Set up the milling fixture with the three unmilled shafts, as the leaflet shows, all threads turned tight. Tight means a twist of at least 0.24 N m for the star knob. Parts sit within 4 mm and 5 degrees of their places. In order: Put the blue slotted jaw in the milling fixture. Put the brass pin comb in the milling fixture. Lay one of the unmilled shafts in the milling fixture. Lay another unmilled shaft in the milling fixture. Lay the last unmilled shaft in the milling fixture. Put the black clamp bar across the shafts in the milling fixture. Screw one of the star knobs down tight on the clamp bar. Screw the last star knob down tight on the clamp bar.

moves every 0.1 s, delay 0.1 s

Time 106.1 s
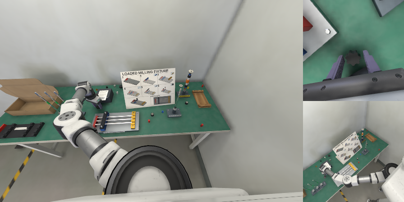C550 R394670375500600500406500534047e428588295 E497550

R500500500500500500460
R500500500500500500465
R500498499
R500489497
R500478495
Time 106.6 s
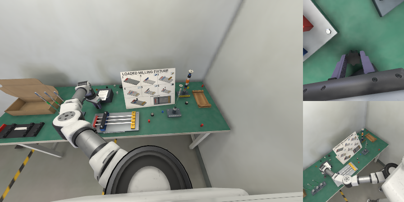C550 R394669375499600500406500534034e427587294 E497550

R501466490
R503461483501500500500
R509465475503502503500
R516474467505505505500e478479444
R522483461505507505500e483482441
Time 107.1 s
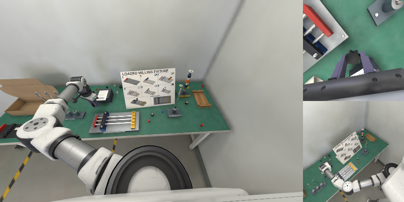C550 R399651362494600506408492538034e418575275 E497550

R525488459504507503500
R526491456500507501500
R525489457499507500500
R525491458498507499500
R523492461497506497500
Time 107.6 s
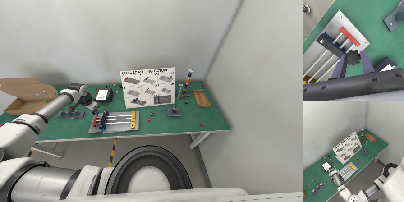C550 R411644341492599508413489548034e415563249 E497550

R520493466495506496500
R518496471495505495500
R514500478496504496500
R510504484497502497500
R505504491498501498500
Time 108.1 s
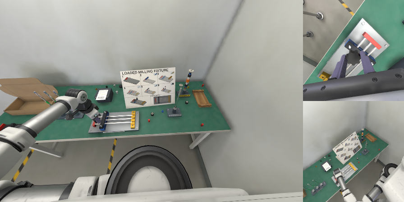C550 R419643327499600501417499555034e415561239 E497550

R502502497
hold
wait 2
R500501500499497500500
R500502500499494500500
R500504500500492500500
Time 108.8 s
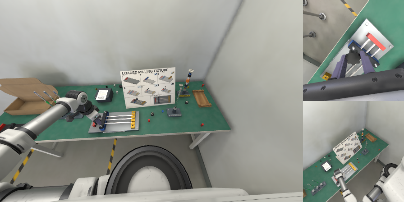C550 R420644326500600500415500553034e415561240 E497550

R499506500500491500500
R499508500500491500500
R500509500499492500500
R500511500499493500500
R500513500500495500500
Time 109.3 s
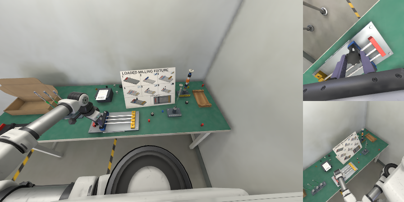C550 R420648326500600499408501539034e415563241 E497550

R500512500
R500509500
R500505500
hold
hold
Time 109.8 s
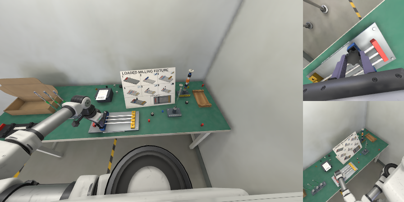C550 R420652326500600499407500536034e415565241 E497550

hold
R500500500500511500500
R500501500500529500500
R500502500500543500500
R500502500500547500500
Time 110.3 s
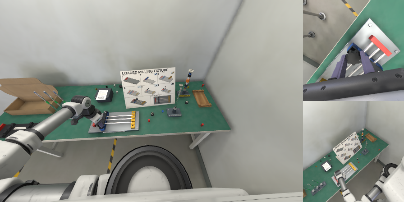C550 R420653326500600499433501574034e415565241 E497550

R500501500500548500500
R500501500500548499500
R500502500500548499500
R500501501500548500500
R500501501500548500500
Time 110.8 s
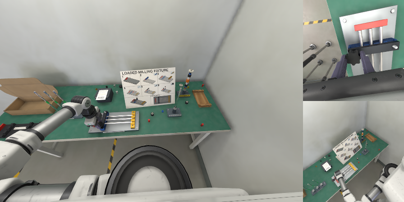C550 R420653326500600499506501600034e415565241 E497550

R500502500500548500500
R500501500500548500500
R500501500500548500500
R500501500500548500500
R500501500500548500500
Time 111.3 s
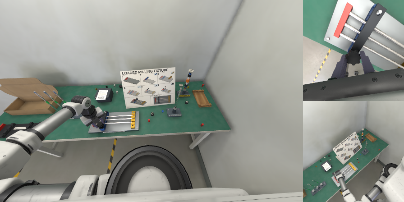C550 R420653326500600499581500558034e415565241 E497550

R500501500500548500500
R500501500500548500500
R500502500500548500500
R500501500500548500500
R500501500500548500500
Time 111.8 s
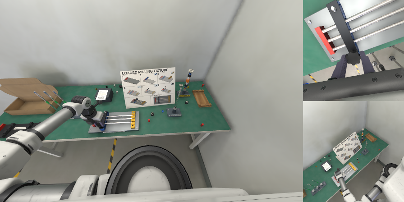C550 R420653326500600499597500474034e415565241 E497550

R500502500500548500500
R500501500500548500500
R500501500500547500500
R500501500500548500500
R500502500500548500500
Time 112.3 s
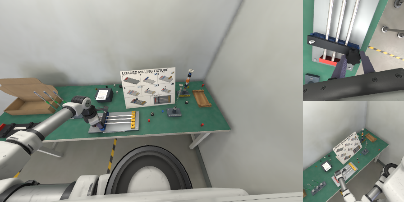C550 R420653326500600499533499405034e415565241 E497550

R500501500500548500500
R500501500500548500500
R500501500500548500500
R500502500500548500500
R500501500500548500500
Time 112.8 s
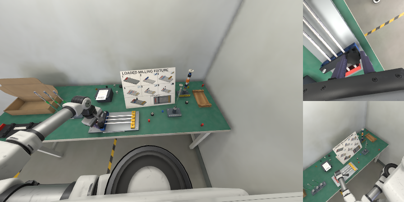C550 R420653326500600499455500411034e415565241 E497550

R500501500500548500500
R500501500500548500500
R500501500500548500500
R500501500500548500500
R500501500500537500500
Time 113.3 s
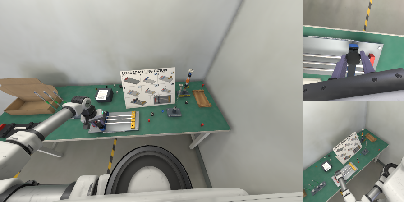C550 R420653326500600499402500478034e415565241 E497550

R500501500500518500500
R500501500500505500500
hold
hold
R500501500500499500512
hold
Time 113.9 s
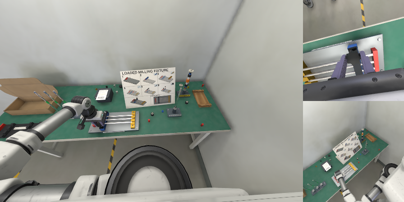C550 R420653326500600499400500495034e415565241 E497550

hold
hold
hold
R500500500500500500500
R500500500500488500500
R500500500500465500500
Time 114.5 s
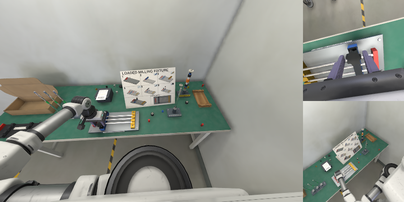C550 R420653326500600499401500488046e415566241 E497550

R500500500500449500500
R500500501500445500500
R500500501500444500500
R500500500500444500500e500501500
R500500500500444500500
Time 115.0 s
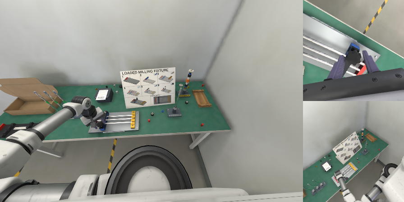C550 R420653326500600499447499415046e415565242 E497550

R500499500500443500500
R500499500500443500500
R500500500500444500500
R500501500500444500500
R500500500500444500500
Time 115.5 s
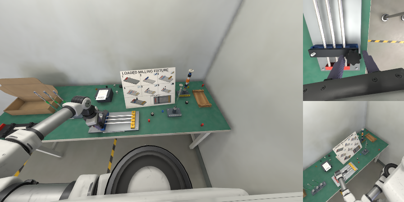C550 R420653326500600499546499411046e415563242 E497550

R500500500500444500500e500500501
R500500500500444500500
R500500500500443500500
R500500500500443500500
R500500500500444500500
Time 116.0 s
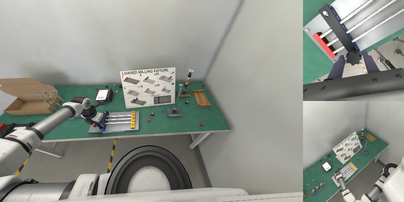C550 R420653326500600499600500496046e415562242 E497550

R500500500500444500500e500499500
R500500500500444500500
R500500500500444500500
R500500500500444500500
R500499500500443500500
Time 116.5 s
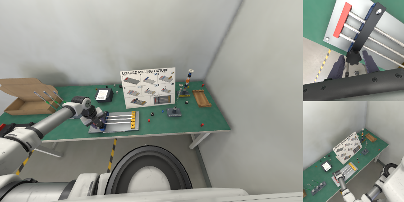C550 R420653326501600499555500584046e415561243 E497550

R500500500499443500500
R500500500499444500500e500499501
R500500500500444500500
R500500500500444501500
R500500500500444500500
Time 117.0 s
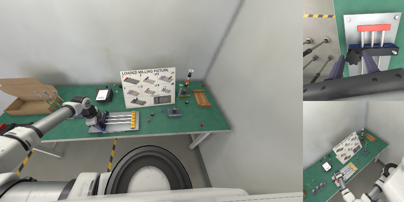C550 R420653326500600499446501584046e415559244 E497550

R501500500500444500500
R500500500500456500500
R500500500500478500500
hold
hold
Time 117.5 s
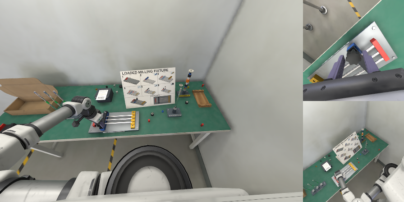C550 R420653326500600499407500538046e416557244 E497550

R500500500500500500460
R500500500500500500460
R500500500500500500460
R500500500500500500463
R500500500500504500500
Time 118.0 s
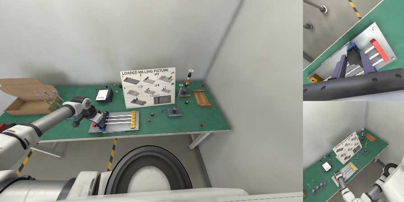C550 R420653326500600499407501538034e416557244 E497550

R500500500500523500500
R500500500500544500500
R500500500500554500500
R500500500500556500500e499507498
R500500500500557500500
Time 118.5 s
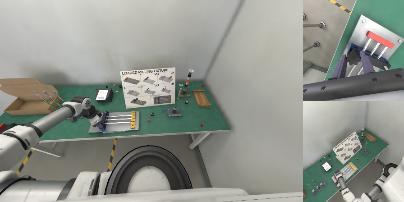C550 R420653326500600499448501586034e415559244 E497550

R500500500500557500500
R500500500500556500500
R500500500500556500500
R500500500500556500500
R500500500500556500500
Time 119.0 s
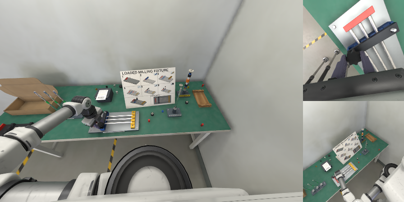C550 R420653326500600499548501588034e415561243 E497550

R500500500500557500500
R500500500500557500500e499507497
R500500500500556499500
R500500500500556499500
R500500500500556500500
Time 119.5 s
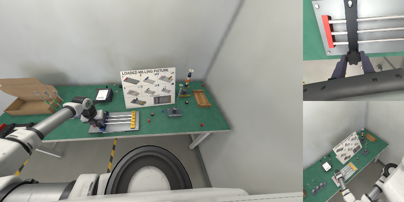C550 R420654326500600499600500503034e415564242 E497550

R500500500500556500500
R500500500500557499500
R500500500500557500500
R500500500500556500500
R500500500500556499500
